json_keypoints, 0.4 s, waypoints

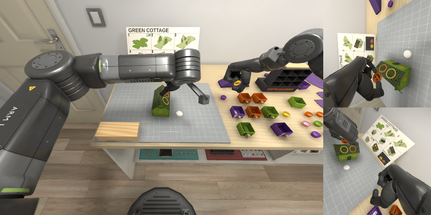R 493 -270 171, -7 12 -99, 87 49 0, 0, tips 17 24 106, 20 35 72, 6 43 75, -10 40 67, -21 39 60. L 501 -17 144, 19 57 -80, -84 52 17, 16, tips 17 -25 107, 17 -67 108, 6 -45 64, -10 -42 58, -21 -41 52. Base. Head 0 45. Camera 109 -2 493, 65 0 -76, 0 -100 0
{"right": {"points": [501.5, -285.2, 290.0, 484.6, -275.4, 171.2, 502.0, -265.5, 171.2], "thumb": [16.5, 24.2, 106.4], "index": [19.6, 35.3, 72.0], "middle": [5.7, 43.1, 74.7], "ring": [-9.9, 40.1, 66.6], "little": [-20.8, 39.1, 59.7]}, "left": {"points": [477.9, -85.4, 240.2, 486.1, -7.9, 147.2, 515.9, -26.5, 141.2], "thumb": [17.0, -25.3, 106.6], "index": [17.2, -67.3, 107.8], "middle": [6.4, -44.7, 64.0], "ring": [-10.2, -41.5, 57.5], "little": [-21.5, -41.2, 52.3]}, "base": [0.0, 0.0, 0.000], "head": [-0.001, 0.787]}

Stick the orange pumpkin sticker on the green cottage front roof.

{"right": {"points": [501.6, -285.3, 290.0, 484.5, -275.6, 171.2, 502.2, -265.5, 171.2], "thumb": [16.7, 24.2, 106.5], "index": [19.7, 35.0, 72.2], "middle": [5.7, 43.1, 74.8], "ring": [-10.0, 40.0, 66.7], "little": [-21.0, 38.4, 59.3]}, "left": {"points": [528.6, -122.3, 211.2, 526.8, -36.3, 127.0, 545.9, -41.8, 123.3], "thumb": [16.9, -27.8, 105.4], "index": [18.0, -62.9, 106.0], "middle": [6.4, -44.6, 64.6], "ring": [-9.5, -40.9, 57.9], "little": [-21.0, -41.1, 52.2]}, "base": [0.0, 0.1, 0.000], "head": [0.001, 0.786]}
